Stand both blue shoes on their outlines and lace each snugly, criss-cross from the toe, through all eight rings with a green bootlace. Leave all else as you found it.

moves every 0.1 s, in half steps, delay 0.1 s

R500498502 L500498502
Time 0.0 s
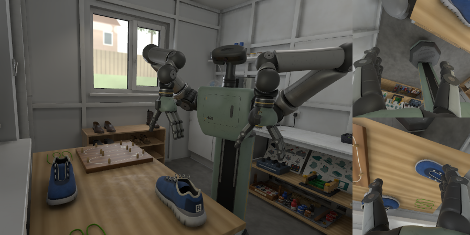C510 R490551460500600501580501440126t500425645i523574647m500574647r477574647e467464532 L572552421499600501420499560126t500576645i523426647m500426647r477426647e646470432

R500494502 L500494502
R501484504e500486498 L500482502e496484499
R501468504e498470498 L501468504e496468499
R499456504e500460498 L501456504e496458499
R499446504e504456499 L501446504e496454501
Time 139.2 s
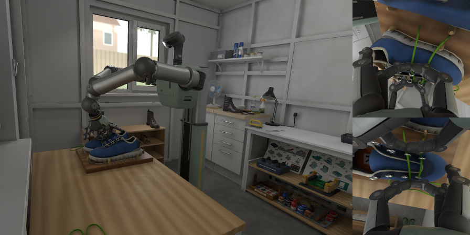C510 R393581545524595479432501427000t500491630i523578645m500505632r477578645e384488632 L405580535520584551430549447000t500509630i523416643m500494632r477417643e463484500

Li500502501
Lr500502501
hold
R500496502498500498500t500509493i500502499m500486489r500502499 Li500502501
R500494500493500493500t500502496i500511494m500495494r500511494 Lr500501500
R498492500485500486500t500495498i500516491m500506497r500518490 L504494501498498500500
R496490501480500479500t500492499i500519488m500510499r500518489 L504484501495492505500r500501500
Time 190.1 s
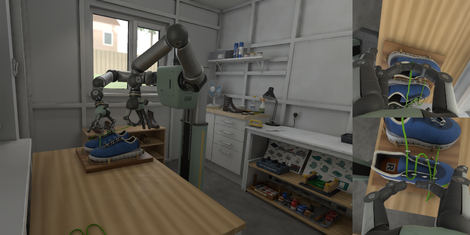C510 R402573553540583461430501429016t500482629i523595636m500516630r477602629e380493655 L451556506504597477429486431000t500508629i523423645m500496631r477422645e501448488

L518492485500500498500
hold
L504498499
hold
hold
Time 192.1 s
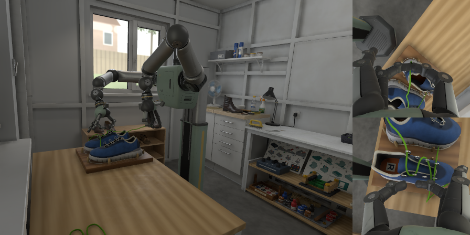C510 R402574553540583461429501429016t500482629i523595636m500516630r477602629e380493655 L470563530518598490477494403000t500508629i523423645m500496631r477422645e495452489

L499540596515444491500
L493542595515444491500
L490544589515446491500
L486550572513458494500
L484558548509472496500
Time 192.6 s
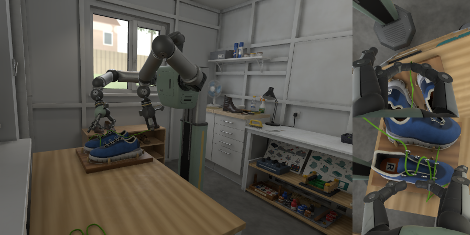C510 R402574553540583461429501429016t500482629i523595636m500516630r477602629e380493655 L468573553526596511522506403000t500508629i523423645m500496631r477422645e480466490

L485562527504486497500e463552507
L486564513502496500500e466544512
L485562507
L486562502
L488550502
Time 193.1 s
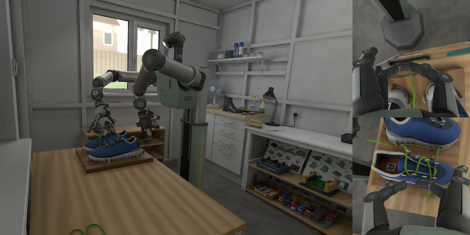C510 R402574553540583461429501429016t500482629i523595636m500516630r477602629e380493655 L463591558527595517531508405000t500508629i523423645m500496631r477422645e471480492

L492538501
L496520503t500495495i500493497m500509493r500493497
Lt500503498i500483491m500497497r500486492
Lt500509500i500481489m500489499r500481488
Lt500510501i500484490m500488500r500483488
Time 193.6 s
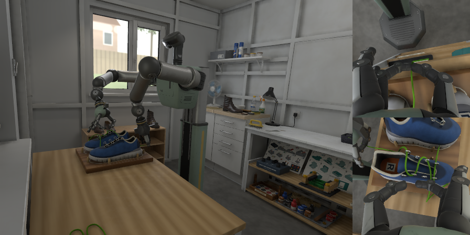C510 R402574553540583461429501429016t500482629i523595636m500516630r477602629e380493655 L461598559526595517531508405000t500510628i523409638m500492630r477411639e469484493

Lt500509501i500489492m500489501r500488491
Lt500504500i500493494m500495501r500493494
Lt500501500m500499501r500496497
Lm500501500r500497498
hold
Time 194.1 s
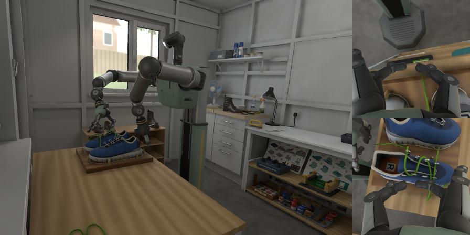C510 R402574553540583461429501429016t500482629i523595636m500516630r477602629e380493655 L461598558526595517531508405017t500518629i523398630m500484631r477398630e469484493

R502496502 L502498500
R502484502 L502486500
R502470500 L502470502
R502464500 L502444502e514456498
R502466500 L500422500e522440496
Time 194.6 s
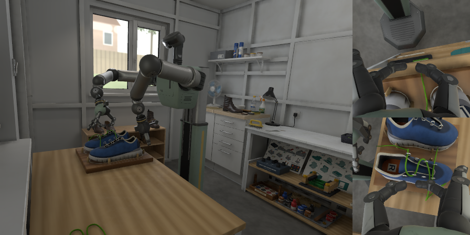C510 R402569553540583461429501429016t500482629i523595636m500516630r477602629e380491656 L461591558526595517531508405016t500517629i523398629m500484631r477397629e471479493

R502478500 L497410496e530436495
L491410494e533438494
R502500502 L479416485e532444498
L469426477e529452501
L472446479
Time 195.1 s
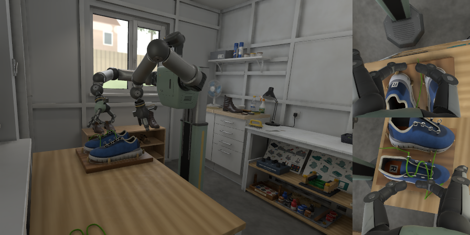C510 R402566553540583461429501429016t500482629i523595636m500516630r477602629e380490656 L457568555526595517531508405016t500517629i523398629m500484631r477397629e480462492

L479468487
L491486494
hold
hold
hold
R493502497500504500500 L493500495500506502500
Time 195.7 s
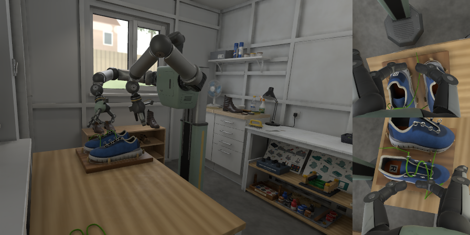C510 R402566553540583461429501429016t500482629i523595636m500516630r477602629e380490656 L454564553526595517531508405016t500517629i523398629m500484631r477397629e481460492

R480510491502510502500 L479502487503514506500
R460518483505516503500 L457504477508528511500
R449524479505518505500e499502474 L439504466511542516500
R456520482505516505500 L423506457514554520500
R472512489503512504500 L414508452514560522500e484496515
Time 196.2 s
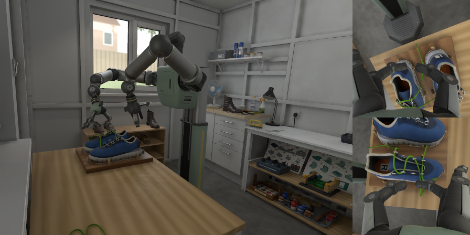C510 R393571550534585459422501438016t500482629i523595636m500516630r477602629e380490652 L443565547521596517505516401016t500517629i523398629m500484631r477397629e480459493

R487506496 L410508449516562523500e481496520
L408506450516562523500
L407508448516564523500e474518513
L412510449514564524500e469532510
L414512451514562524500e467542508
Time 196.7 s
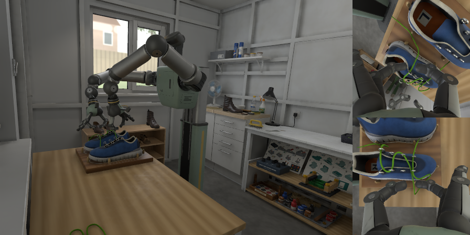C510 R390572548531586459419501441016t500482629i523595636m500516630r477602629e380491651 L417568533512597522446525420016t500517629i523398629m500484631r477397629e474462497

L423516457514558522500e462546513
L450530472511546514500e462546517
L475544486505536507500e464548517
L491542497501524504500e474544511
L498532500498516502500e481530509
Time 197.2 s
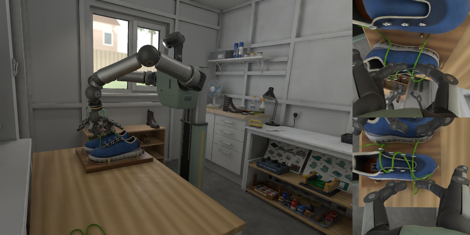C510 R390572548531586459419501441016t500482629i523595636m500516630r477602629e380491651 L402576524511596527414523453016t500517629i523398629m500484631r477397629e465474500

L504516501
L504504501
hold
hold
L498504502498508500500
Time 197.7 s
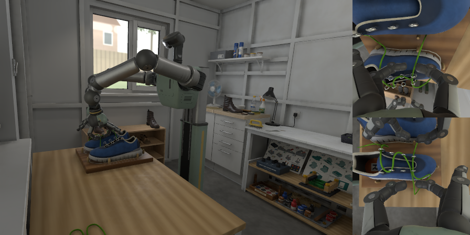C510 R390572548531586459419501441016t500482629i523595636m500516630r477602629e380491651 L402579525511596526412522457016t500517629i523398629m500484631r477397629e464475501

L495508505496516499500
L490514510496522499500
L488518512494526499500t500498500m500502500e463526541
L494522511496520499500t500499499m500502499e471534530
L501520508498510498500t500497498i500504503m500506497r500503503e483526517
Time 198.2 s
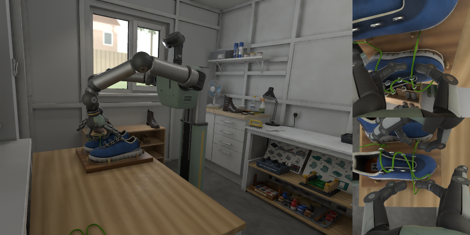C510 R390572548531586458419501441016t500482629i523595636m500516630r477602629e380491651 L399584527516597520406521474014t500517629i523398629m500485630r477397629e457479508

L504512501t500500499i500500499m500501500r500500499e492512510
L504502499t500498499i500501501m500503499r500502501e495508505
Lt500500501i500497498m500498502r500499499
Lm500500501
Lt500497501m500503501
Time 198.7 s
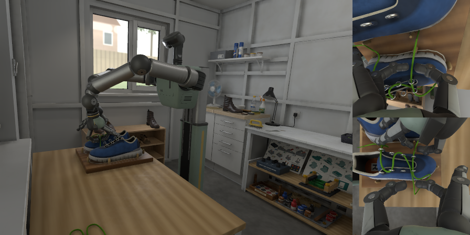C510 R390572548531586459419501441016t500482629i523595636m500516630r477602629e380491651 L400585527517597519406522475011t500516629i523397629m500487630r477400632e457480509

Lt500495501m500504501
Lt500495500m500505500
Lt500495500m500505500
Lt500496500m500505500
Lt500496500m500505500
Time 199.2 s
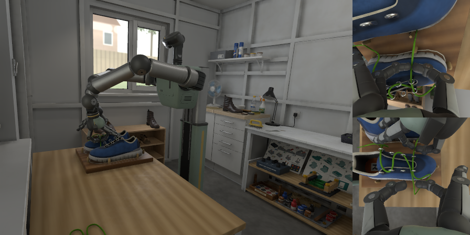C510 R390572548531586459419501441016t500482629i523595636m500516630r477602629e380491651 L400585527517597519406522475000t500510629i523397629m500493631r477399631e457480509

Lt500496500m500505500
Lt500495499m500506499
Lt500499498m500503498
Lt500495496i500501501m500508494r500500499
Lt500491494i500505504m500514491r500503502
Lt500489493i500508506m500517489r500506505
Li500507506r500506505
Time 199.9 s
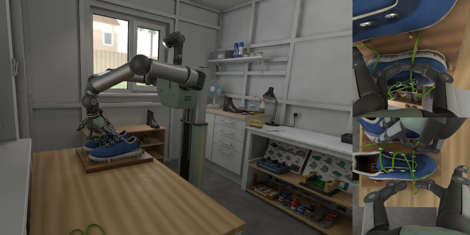C510 R390572548531586459419501441016t500482629i523595636m500516630r477602629e380491651 L400585527517597519406522475000t500509630i523400631m500494632r477403634e457480509

Li500506505r500505503
Li500507505r500504503
hold
L506492497494496503500r500505503
L507484493491490506500i500505503r500502501
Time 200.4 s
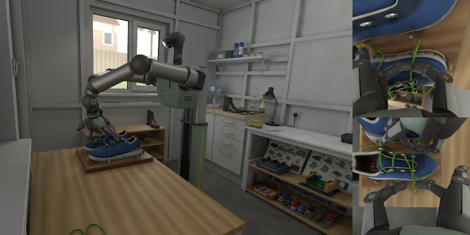C510 R390572548531586459419501441016t500482629i523595636m500516630r477602629e380491651 L400585527517597519406521474000t500509630i523410639m500495632r477409639e457480508

L510468486487484508500i500506504
L513456479484480511500i500506504r500502501
L515456479485482507500r500504502
L513466481492488501500i500501500m500516489
L506482491t500493495i500496497m500511492r500499499
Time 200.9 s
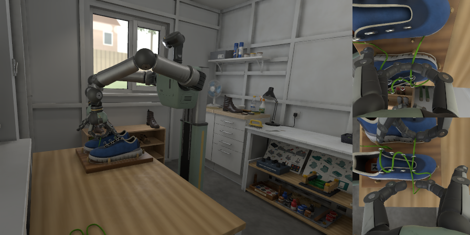C510 R390572548531586459419501441016t500482629i523595636m500516630r477602629e380491651 L402577522508599509410511459000t500509630i523417643m500495632r477415642e464472502

L504492497t500501497i500487491m500500496r500489493
L502496502t500507499i500484489m500491499r500487491
L502494502t500508499i500485489m500490499r500487491
L503496506t500509500i500490492m500489500r500490492
L504500511504498499500t500505500m500495500
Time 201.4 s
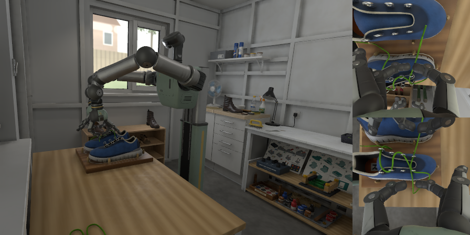C510 R390572548531586459419501441016t500482629i523595636m500516630r477602629e380491651 L402574522509599508410511458012t500515629i523400631m500486630r477401632e464472502

L502510514514498498500t500502500
L502520510524496496500m500501500
L503522506524496496500
L503516504516498499500
L503506504508498501500
